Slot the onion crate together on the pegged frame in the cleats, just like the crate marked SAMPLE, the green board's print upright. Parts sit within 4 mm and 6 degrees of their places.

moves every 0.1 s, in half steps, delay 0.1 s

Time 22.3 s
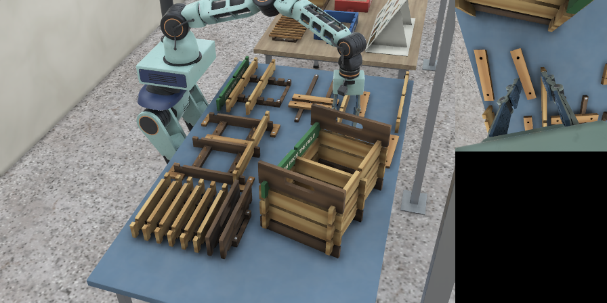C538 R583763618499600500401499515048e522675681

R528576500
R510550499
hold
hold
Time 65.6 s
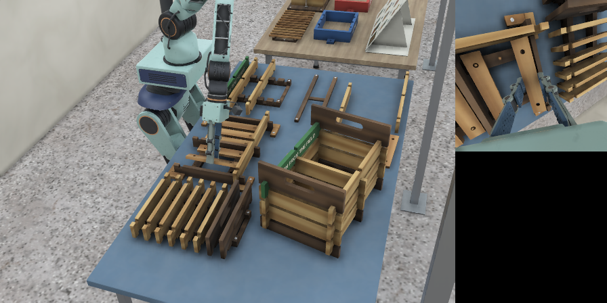C538 R469772593486591462468460415033e486634667

R500520500
R500520500
hold
hold
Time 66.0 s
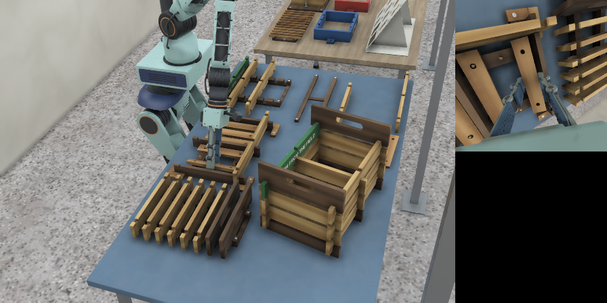C538 R469778593486592462467460414033e486637663

hold
hold
R500502500500500500510
R500502500500500500505
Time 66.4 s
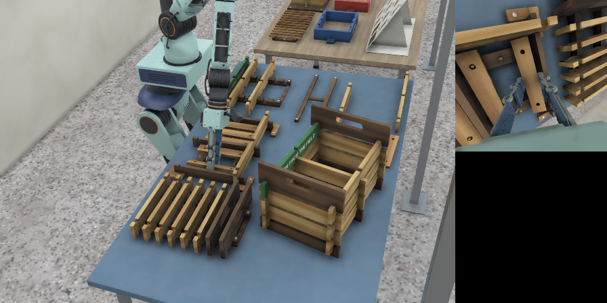C538 R469778593486592462467460414033e486637663

R500500500
hold
R502496501
R502476505
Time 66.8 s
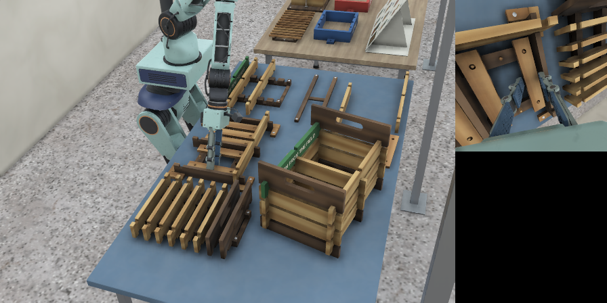C538 R469778593486592462467460414038e486637663

R508454511
R527436509500500496500
R550426505501500494500
R566424505502500492500
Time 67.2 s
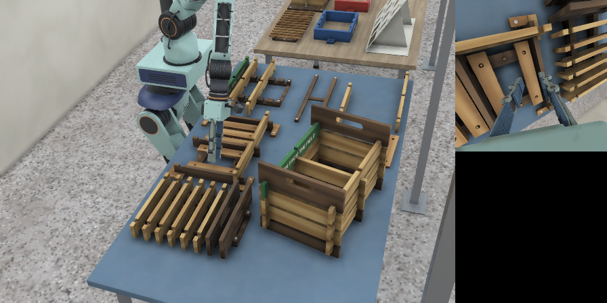C538 R472769595488592462467460414038e486632671

R578428508501500489500e507480566
R584430506502500488500e503484557
R585434504502498488500
R585436504502498488500
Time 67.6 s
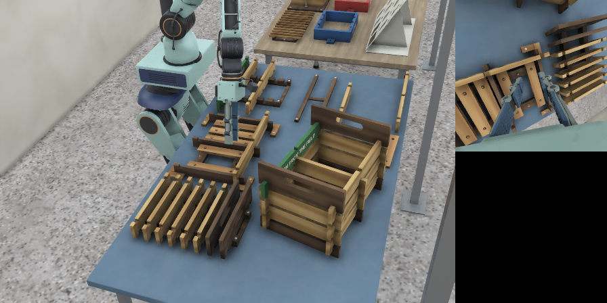C538 R488752596495593464464464414038e486627686

R587436505502500488500
R587438505502500488500
R588438506502498488500
R587438505501498487500
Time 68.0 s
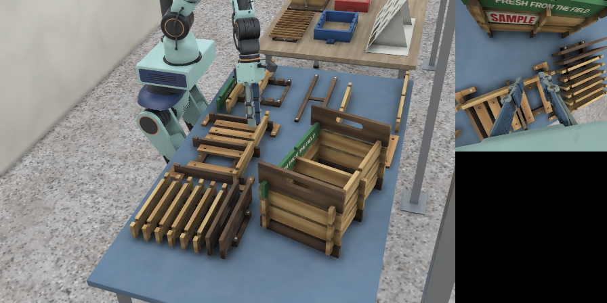C538 R508738598504594465462469413038e485624693

R588438506501498487500e502498517
R590440507502498488500
R591446505503500486500
R594452505502500485500
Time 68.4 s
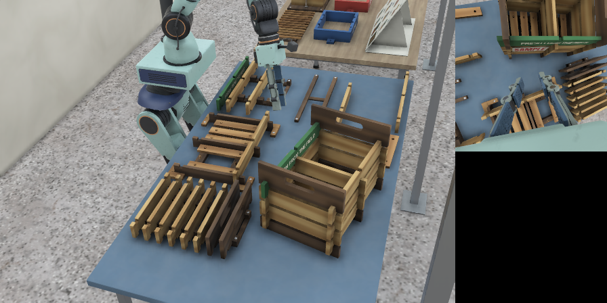C538 R527724599513593467460474412038e485624696

R598460505502498485500
R603472508502498485500
R606484507503498483500e532524493
R608500508501498482500
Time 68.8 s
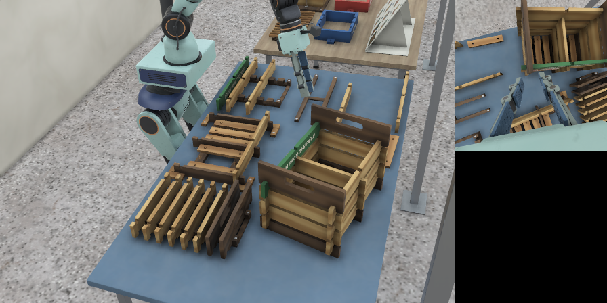C538 R549715601523592469458480411038e489626695

R606516507500498484500
R602534507500498484500
R597550507502498485500
R585562504501498487500
